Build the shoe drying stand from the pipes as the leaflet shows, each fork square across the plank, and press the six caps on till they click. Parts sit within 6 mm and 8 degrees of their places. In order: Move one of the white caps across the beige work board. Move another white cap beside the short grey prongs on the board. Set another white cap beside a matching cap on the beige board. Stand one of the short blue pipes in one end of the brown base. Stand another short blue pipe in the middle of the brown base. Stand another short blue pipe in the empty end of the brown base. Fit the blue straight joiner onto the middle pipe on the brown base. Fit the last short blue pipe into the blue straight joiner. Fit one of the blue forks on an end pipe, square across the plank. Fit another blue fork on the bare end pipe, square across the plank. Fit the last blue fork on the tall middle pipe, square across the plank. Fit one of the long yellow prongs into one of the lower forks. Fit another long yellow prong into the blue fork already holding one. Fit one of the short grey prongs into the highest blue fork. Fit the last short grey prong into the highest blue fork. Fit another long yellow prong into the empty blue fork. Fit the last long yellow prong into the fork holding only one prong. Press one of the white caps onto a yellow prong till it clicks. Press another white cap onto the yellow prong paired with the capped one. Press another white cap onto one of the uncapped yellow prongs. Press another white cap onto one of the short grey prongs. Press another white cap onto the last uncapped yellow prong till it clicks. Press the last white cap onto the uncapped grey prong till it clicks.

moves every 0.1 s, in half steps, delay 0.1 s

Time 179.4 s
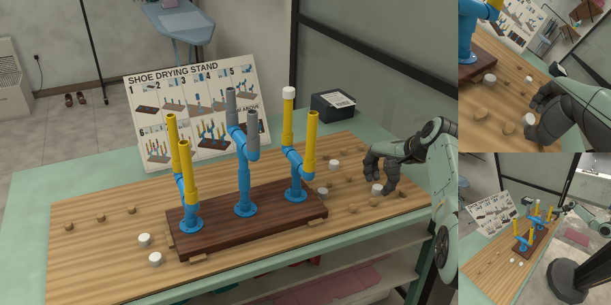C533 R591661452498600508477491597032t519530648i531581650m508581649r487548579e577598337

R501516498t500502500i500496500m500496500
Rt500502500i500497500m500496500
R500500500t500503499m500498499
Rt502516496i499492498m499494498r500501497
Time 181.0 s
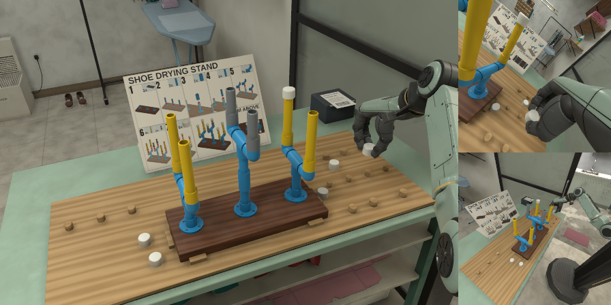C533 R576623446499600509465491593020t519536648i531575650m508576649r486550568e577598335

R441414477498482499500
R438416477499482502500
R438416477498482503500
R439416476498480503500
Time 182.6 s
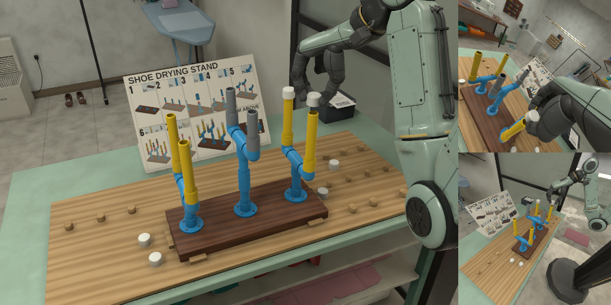C533 R540583430495600506433492574021t519536648i531575649m508576649r486552567e575597356

Rt501512497
R500500500i499493498
Rt501510498
hold
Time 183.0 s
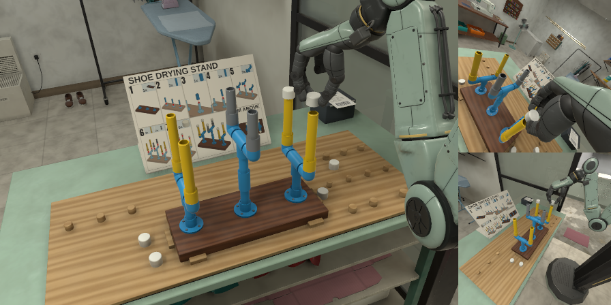C533 R540583430495600506433492574020t519536648i531575650m508576649r486552567e575597356

Rt501509498i499495499
R500508500m500497499
R501516498t501509498
R501518498t501508498
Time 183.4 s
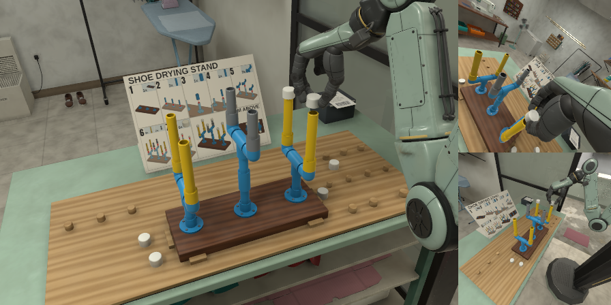C533 R540585430495600506433492574021t519536648i531575650m508576649r486552567e575597354

R501516498t501507498m500498499
R501514498i499496498
R500514500i499496499
R500516500
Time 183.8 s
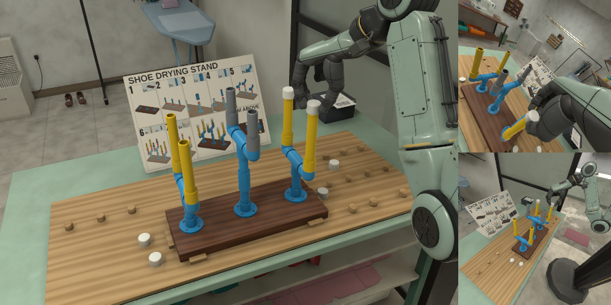C533 R540588430495600506433492574021t519536648i530575650m508576649r486552567e576597350

R500516500t502509498i499495499m500497500
R500510500i499494498m500497499
Rt501510498i499493498m500496499
hold
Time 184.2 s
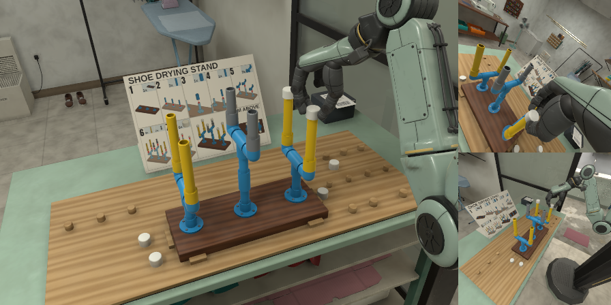C533 R540591430495600506433492574021t519536648i530575650m508576649r486552567e576598348

hold
R500508500t502517495i499491497m500493498r500500501
R501516498t503527491i498486496m499489496
R501518498t504528490i498486495m499488495
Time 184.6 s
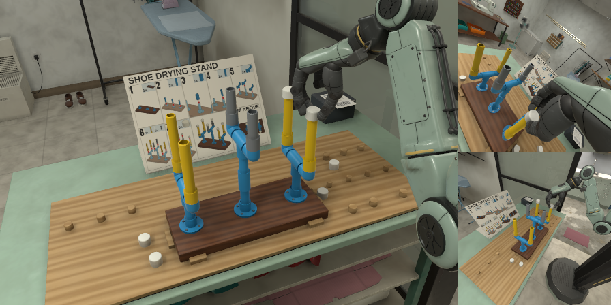C533 R540592430494600506433492574019t519537648i531575650m508575649r486552568e576598347

R500520500t504530489i498484495m499487495
R501526503t504533487i497482494m499485494r500500499
R499530504t505536485i497480493m499483493
R499530504t505537484m499483492
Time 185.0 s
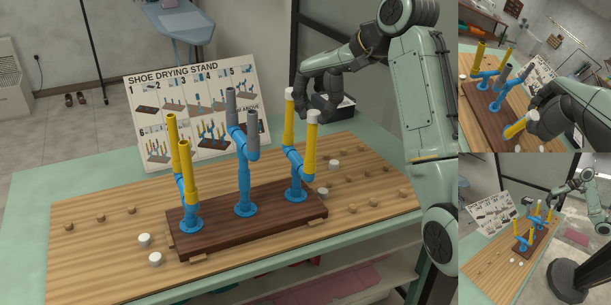C533 R540593429494600507433490574018t519537648i531574650m507575649r486552567e576598345

R498526506
R498510506i496481493m500483493
R498496506
R498484506
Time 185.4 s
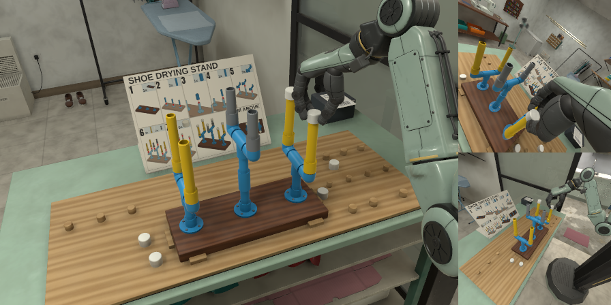C533 R540593430495600506433492574018t519538648i531574650m507575649r486552567e576598346

R501476503
R501480498
hold
hold
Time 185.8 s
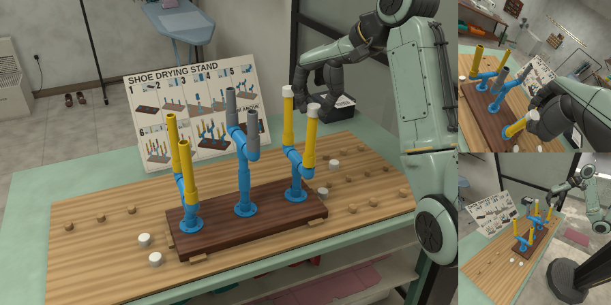C533 R540590430495600507433491574018t519537648i531574650m507575649r486552567e576598349

hold
hold
R502512501t502519494i498490497m500491496
R503520499501500498500t501500500i500499500m500499500
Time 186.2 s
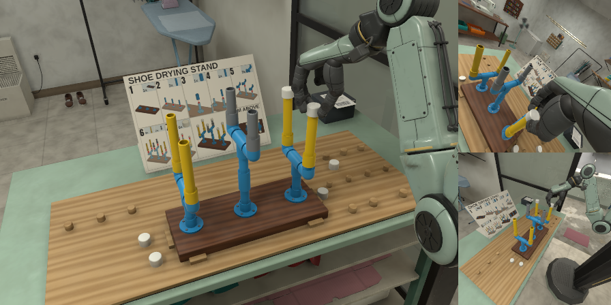C533 R540591430495600506433492574018t519537648i531574650m507575649r486552567e576598348

R503514499t500499500i500501500m500501500
R501504498
R500498500t500501500i500501500m500501500
R499492502t500500499i500501500m500501500
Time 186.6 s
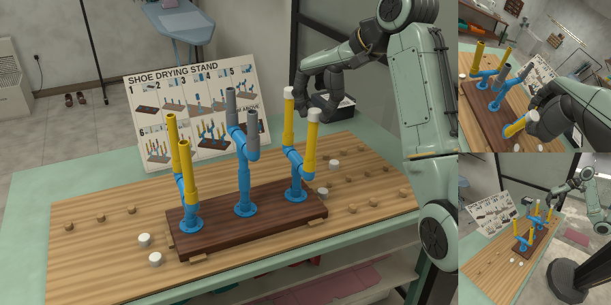C533 R541592430495600507433492574023t519534648i532576650m507577650r486552567e576598347

R500474500t500496500i500505500m500505500r500500501
R504462505500498500500t500492500i499510500m500510500r500498506
R522474532499490502500t500490501i499511500m500511500r500497508
R540500559501482503500t500494500i499506500m501506500r500497508
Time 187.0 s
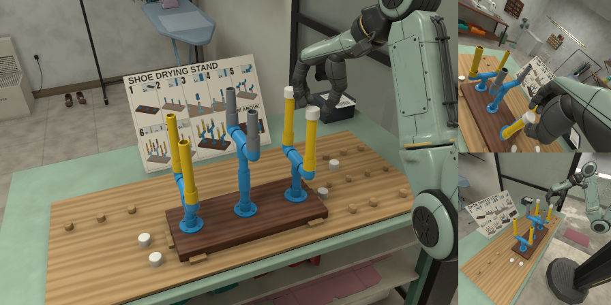C533 R542586433495600507431491572039t519527648i531585650m507586650r486549573e576597355

R546536567501482503500i500502500m501501500r500499506
R542564562499484502500r500500504
R537578556500488500500
R532582553503490499500
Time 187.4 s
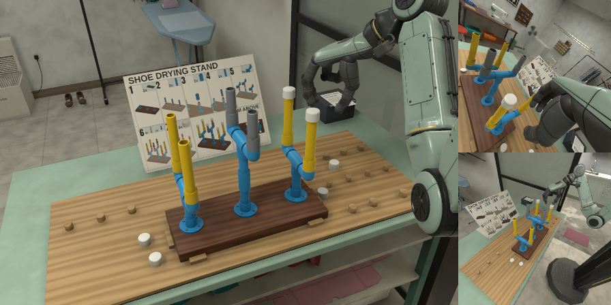C533 R552598447492600505422491562043t519525648i531587650m508587650r486548579e579596360

R529584553503490499500r500500501
R531586557501490498500
R532584560501490498500
R532582560501492498500
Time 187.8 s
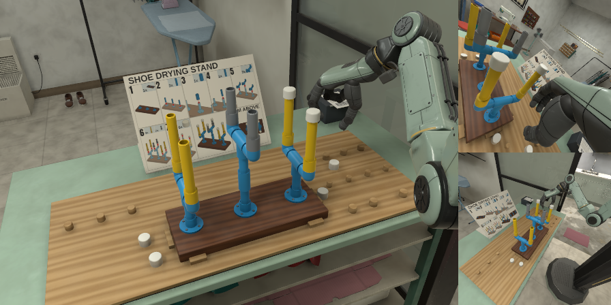C533 R558617459492600505417491556043t519525648i531587650m508587650r486548580e581595365

R530580559501492498500
R530580559503490499500
R527578557503490499500
R526576554502492497500
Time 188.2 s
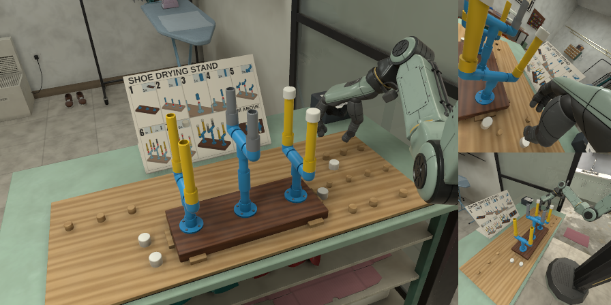C533 R565634472491600504414490549043t519525648i531587650m508587650r486548580e584591376

R522576549502494497500
R518576541501494498500
R514570529
R508560517
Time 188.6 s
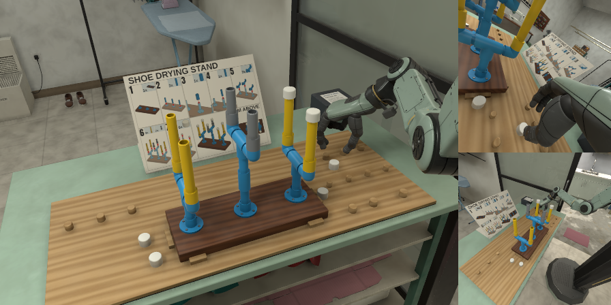C533 R569650482492600503411491545043t519525648i531587650m508587650r486548580e587585387

R503544507
R501520503
R500504500501498498500
hold
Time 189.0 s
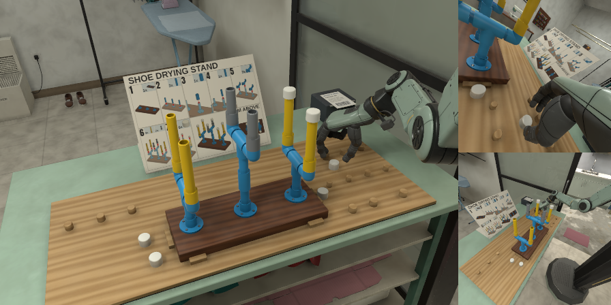C533 R570656483492600504411491545043t519525648i531587650m508587650r486548580e587584389

hold
hold
R499516502t500502501i500496500m500497500
R500530500t500505501i500493500m500494500
R498532499t500509500i500490500m500491500
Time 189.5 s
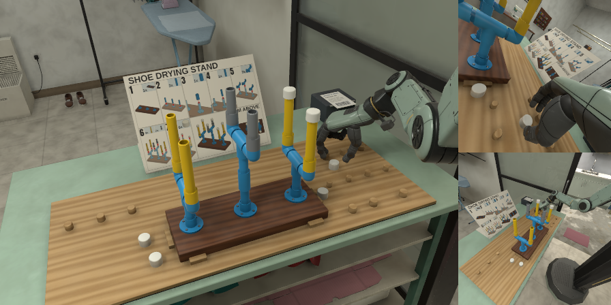C533 R569658483492600503411492545040t519526649i531585650m508586650r486548580e588584390

R500528500t500507500i500494500m500495500
R500516500t500505500i500495500m500495500
Rt500504500m500496500
Rt500504499i500497499m500498499
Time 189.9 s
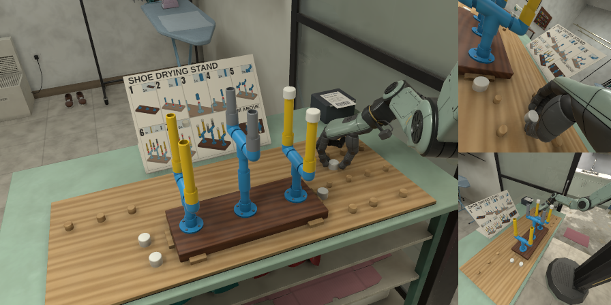C533 R570663483492600503411492545025t520533649i531577650m508578650r486548580e588583391

Rt501515496i499492498m499494498r500500497
Rt502523492i498488496m499491496r500500496
R500498500t502519494i498490497
R498478499t502516495i498490497m500493497r500500497
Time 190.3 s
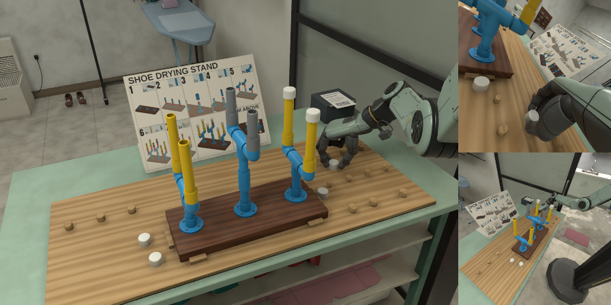C533 R569663483492600503411492545018t519538648i531575650m508575649r486549576e588583391

R496454499t502514496m500493498r500500497
R480430501502500501500t502513496i499491497m500494498r500500497
R460414499t502513497i499491498r500501497
R441412498t501512497i499492498m500495498r500501497
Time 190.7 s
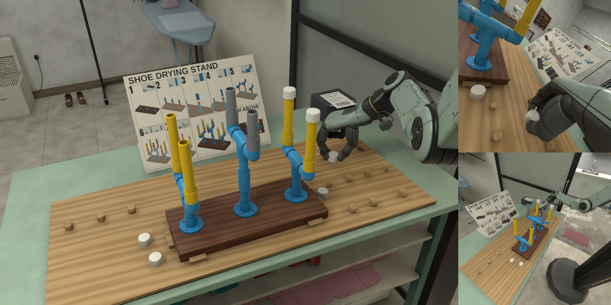C533 R567651483492600505411491545019t519537648i531575650m508575649r487549573e585586386

R429418498m500496499r500501497
R421426499499498502500t501510497i499494498m500497499r500501497
R416430499t501509498
R413434497t501508498i499495498m500497499r500501498
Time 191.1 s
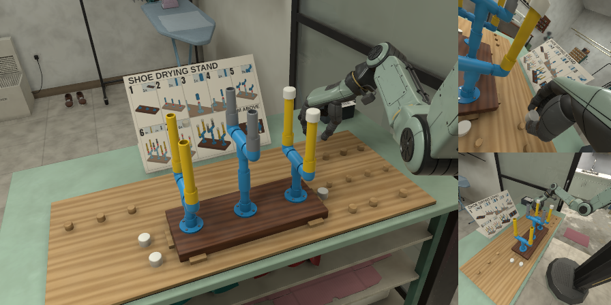C533 R551634482492600504411491544019t519536648i531575650m508575649r486550569e579587385

R411436495498498503500t501507498m500498499r500502499
R412436494i499495499
R412436494t502508498
R412436491t502511498i499494499m500496499
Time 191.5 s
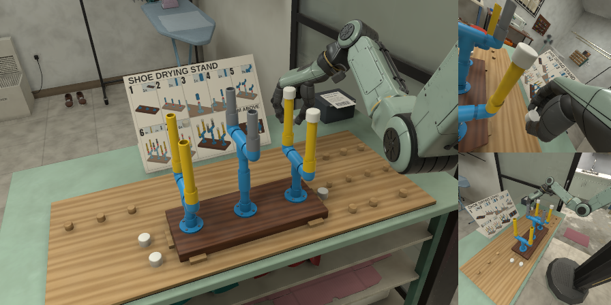C533 R531619481491600504411491544020t519536648i531575650m508575649r486552568e572585387

R414436488i498493498
R414436485
R413438479t501509498i499494498
R413440472498500499500t501507498m500498499
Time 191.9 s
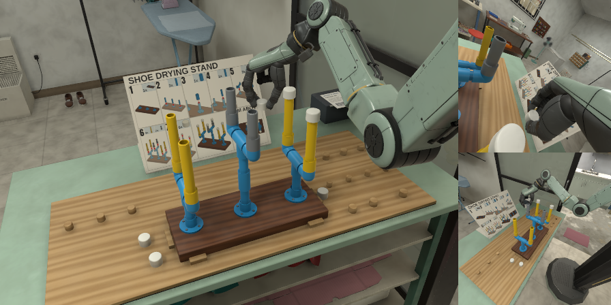C533 R512605478491600504411490544019t519536649i531575650m508575649r486552568e564583390

R414442466t501506499i499496499
R417446458t501505499i499496499m500499500r500499500
R418452449t501505499r500499501
R421456442t501505499r500499502
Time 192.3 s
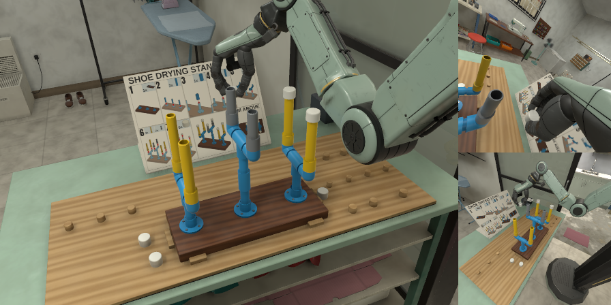C533 R494593469492600503411492544020t519536649i531575650m508575649r486552568e555581390

R425462432t501504499i499496499r500499502
R428470425i499497499r500499502
R429476420m500500499r500499502
R432480418500500500500
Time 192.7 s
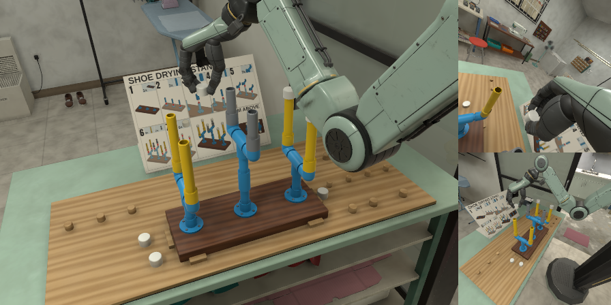C533 R477585454492600503411491544021t519535649i531575650m508575650r486550570e547582384

R440486418t501505499i500496499m500499500
R454494433500498500500t501508499i499495499m500497500r500500499
R469500453t501509498i499494498m500496499r500501498
R484502477m500497499r500501497
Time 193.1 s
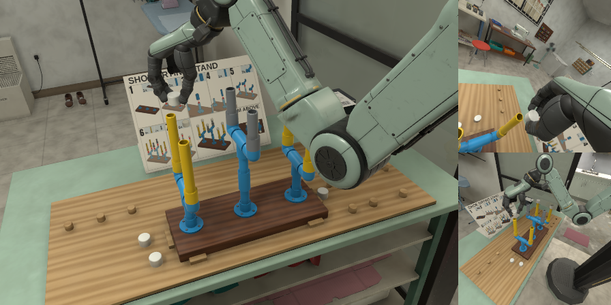C533 R465583438492600504410491544020t519536649i531575650m508575650r486550571e543584377

Rt500505499i499496499m500499500r500501498
Rt500503499r499500500
Ri500497499r500499502
Ri500497499m501500499r500499503
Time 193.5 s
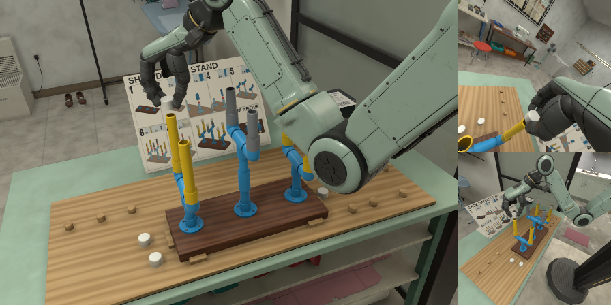C533 R464583436492600503410491543021t519535649i530575650m508575650r486551569e542584377

Rt501503499r501499503
Rt501504499
Rt501505499i499497499m500498500r500500501
Rt501507498i499495499m500497499r500501499
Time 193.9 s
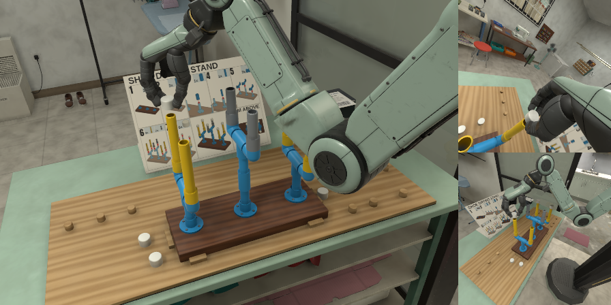C533 R464583436492600503410491543021t519535648i531575650m509576649r487550572e542584377

Rt501508498r500501497
R501502498
R500508500r500501497
R500514500t501507499
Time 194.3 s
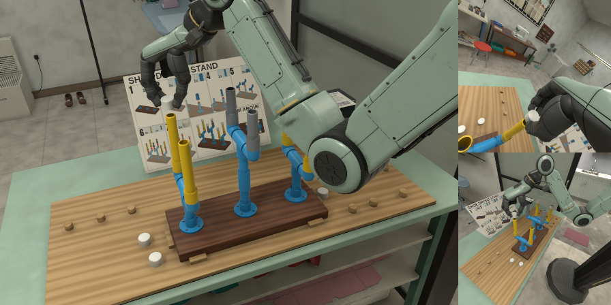C533 R464584436492600503410491543020t519536648i531575650m509575649r487551569e543584376

R500518500
R499518502
R499514502
R500514500t501506499i499496499m500499500
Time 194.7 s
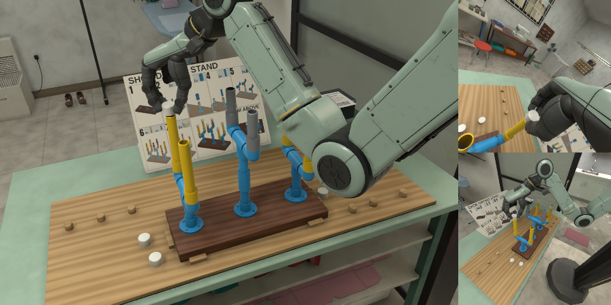C533 R464587436492600503410492543020t519535649i531575650m509575649r487551568e544585375

R501516498t501505499r500500501
R501516498t501504499i499497499r500499502
Rr500499503
R500502500t501503499m500499500
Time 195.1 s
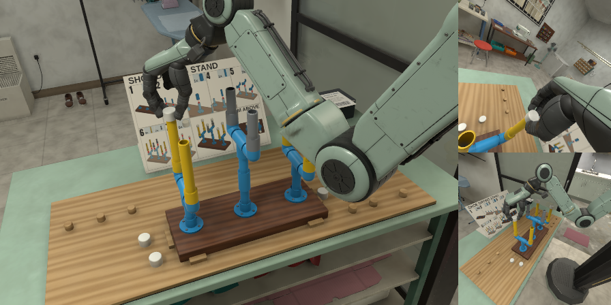C533 R464591436492600503410492543021t519535649i531575650m509576650r487551569e545586374

Rr500499502
Rt501504499r500499502
R502500501t501508498i500496499m500498499
R502508501t502516496i499492498m499494498
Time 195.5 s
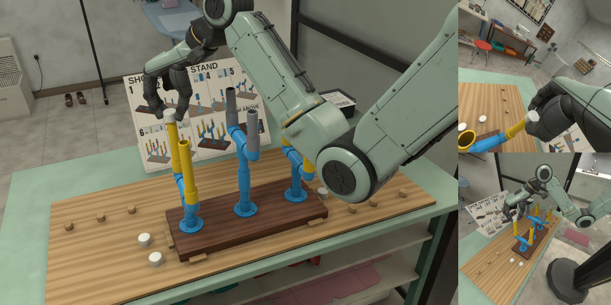C533 R464591436492600503410491543021t520535649i530575650m509575650r487550572e545586374

R500516500t503525492i498487496m499489495r500501499
R500518500t503527491i498485495m499488495r500501497
R500520500m500488495
R501526498t503529489i497483494m499486494r500501497
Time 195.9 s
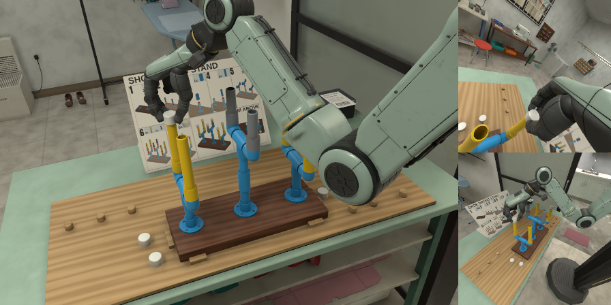C533 R464593436492600504410491543017t520538648i531574650m508575649r487550571e546587373

R501530498t504532487i496481493m499484493
R499530497t505535485i496479492m499482492r500501498
R501524496t505535485i496480492m500482492
R501510496
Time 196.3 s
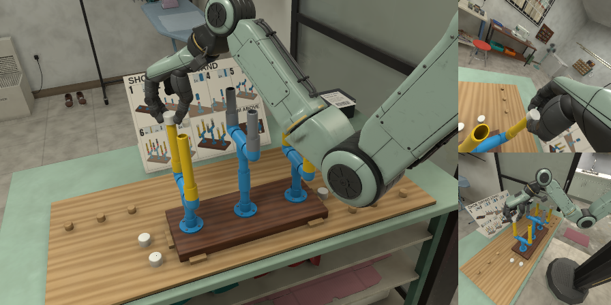C533 R464594437491599505411490543016t519540647i532574650m507575649r487552568e546587373

R501496496
R499484497
R501476498
R501480498
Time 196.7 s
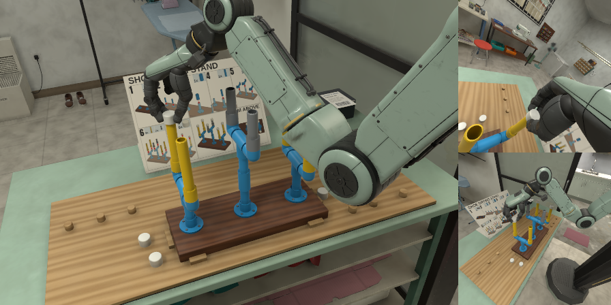C533 R464591436492600503410491543016t519539647i531574650m507575649r487552568e545586374

hold
hold
hold
hold
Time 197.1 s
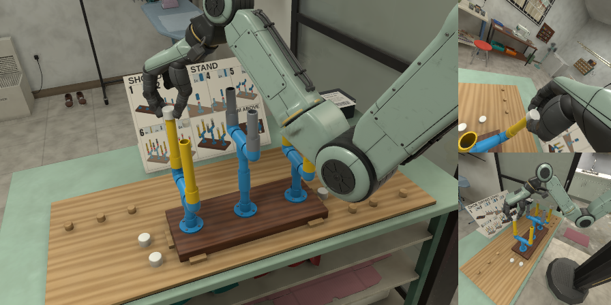C533 R464590436492600503410491543016t519539647i531574650m507575649r487552568e545586374

hold
hold
R502506501
R503512502501500498500
R503514502
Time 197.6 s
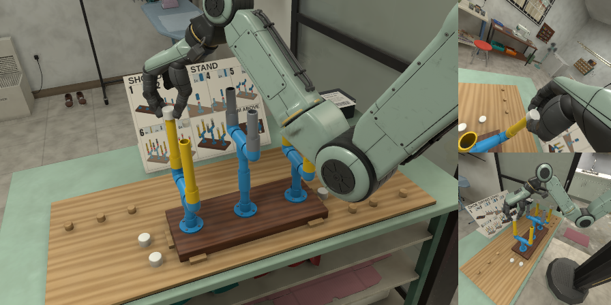C533 R464591436492600503410492543016t519539647i531574650m507575649r487552568e545586374

R502512501
R503508499
hold
hold
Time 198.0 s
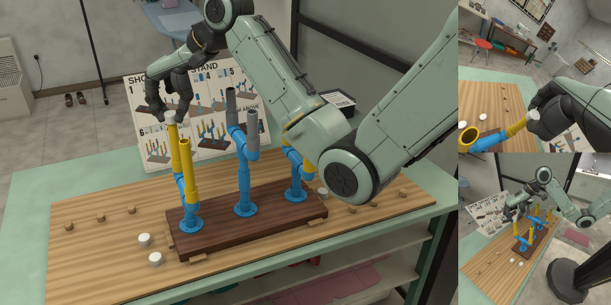C533 R465593436493600504410492543016t519539648i531574650m507575649r487552568e546587373

hold
R500500500t503528489i498485495m500487494
R500498500t501510497i499495498m500495498
R500496500t500499500i500501500m500501500
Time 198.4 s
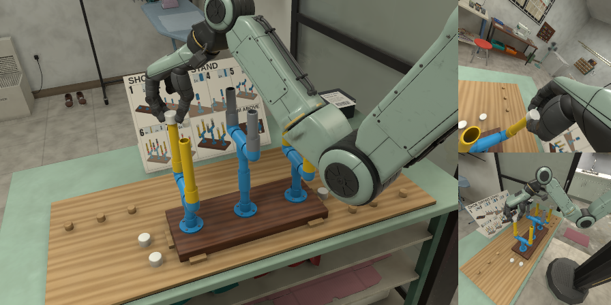C533 R465593436493600504410492543016t519539648i531574650m507575649r487552568e546587373

R500496500
R500496500i499500500
R500490500t500500499i499501500m500501500
R500474500t500498500i499503500m500503500
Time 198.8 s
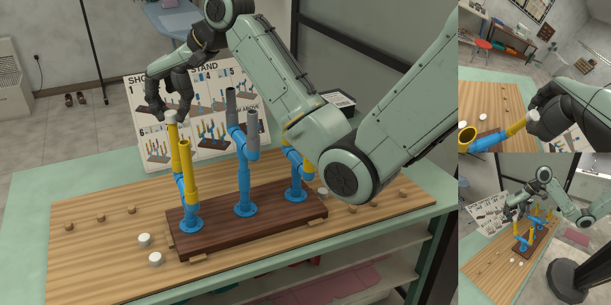C533 R465592436493600504410492543021t519537648i531576650m507577650r487552568e546586374

R496462495503502499500t500493500i500507500m500507500r500499503
R474474470507512500500t501488501i500511500m501511500r500499506
R451502445511522498500i500508500r500499506
R441538434512528496500t501495501m501503500r500499507
